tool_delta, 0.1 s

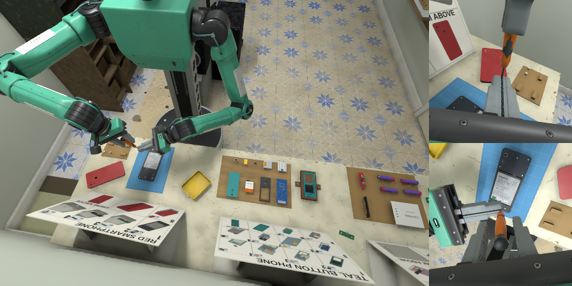R -350 726 407, 28 96 9, -92 30 -27, 34. L -320 800 416, -92 31 -25, -27 -1 96, 1. Base. Camera 1751, -1 88 48, 100 2 0

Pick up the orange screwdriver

R500500532500500500500 L500500500500500500502 B500500500
